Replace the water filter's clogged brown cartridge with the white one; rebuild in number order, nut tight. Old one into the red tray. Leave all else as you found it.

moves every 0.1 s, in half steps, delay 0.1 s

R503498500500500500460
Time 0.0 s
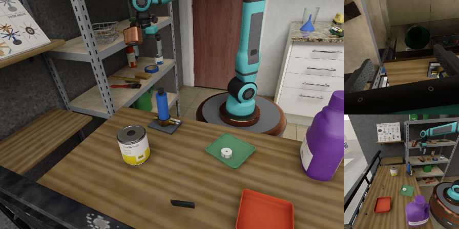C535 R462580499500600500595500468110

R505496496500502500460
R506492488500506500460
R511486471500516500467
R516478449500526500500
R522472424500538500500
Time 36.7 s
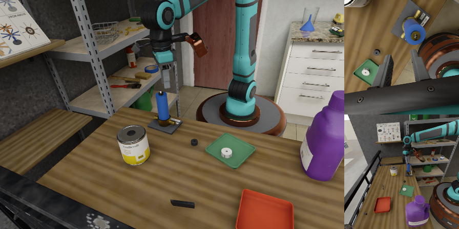C535 R481585427500600499477501597032

R486530521
hold
hold
R501500502500500500500
hold
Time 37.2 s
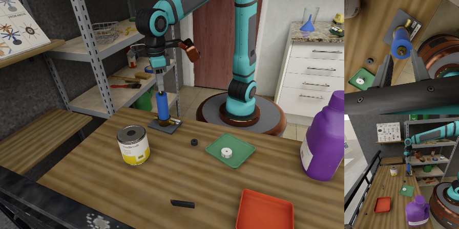C535 R478590431500600500479500598032

hold
R501506502
R503514500
R503526500
R503530500
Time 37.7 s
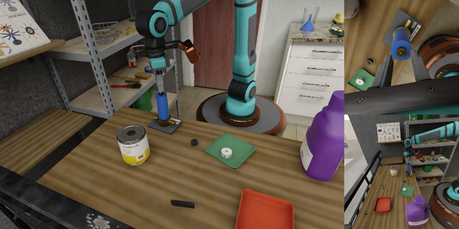C535 R478593431500600500479500598032

R501528502
R501522502
hold
hold
hold
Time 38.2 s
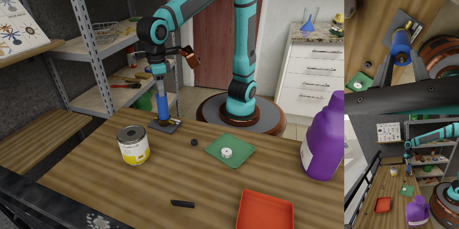C535 R478597431500600500479500598032

R504498502500500500483
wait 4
R501498502500500500494
hold
hold
R503484500
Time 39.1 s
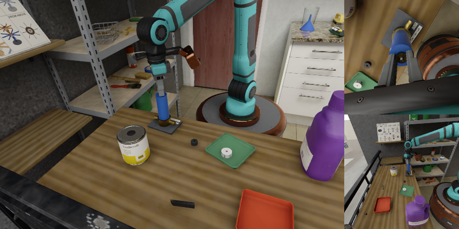C535 R478597431500600500479500598018

R503470500
R503442500
R508422497
R524422482
R547438463
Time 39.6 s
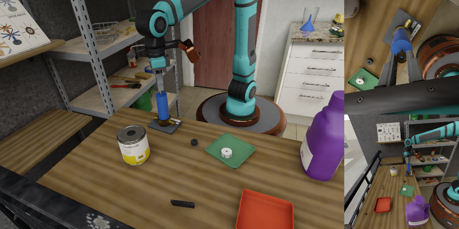C535 R479588430500600500479500598018

R573478441
R589520428
R589568428
R578606437
R560632453
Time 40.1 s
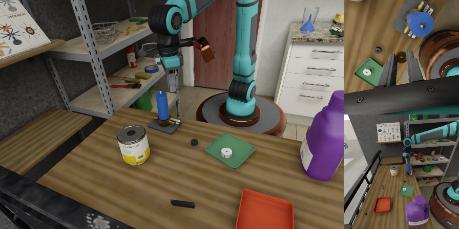C535 R492591418500600501479499598018

R544648466
R530656479
R520654487
R512642493
R508624497
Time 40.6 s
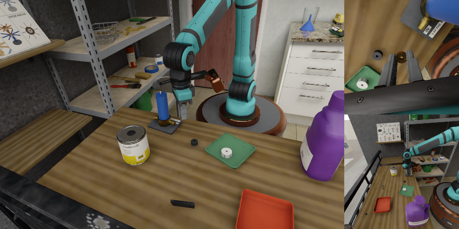C535 R498620413500600500479500598018

R504594499
R503566500
R503544500
R502530503
R501518502
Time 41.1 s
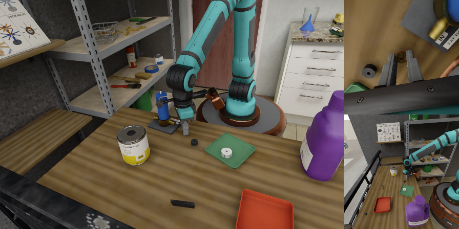C535 R499634413500600500479500598018

hold
hold
hold
R503500500500500500514
hold
hold
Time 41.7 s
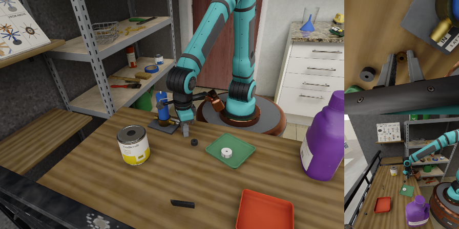C535 R499635413500600500479500598032

R501496502
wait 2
R501490502
R501482502
R501460502
R501432502
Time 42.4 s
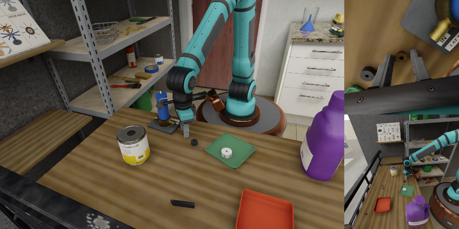C535 R499633413500600500479500598032

R500402503
R496376505
R492360509
R485354514
R477352523500500500525
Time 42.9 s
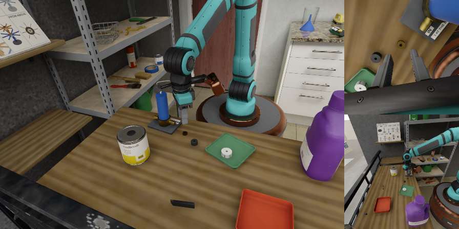C535 R497612414500600500479500598032

R466354531
R452368545
R433386560
R421420571
R417458575
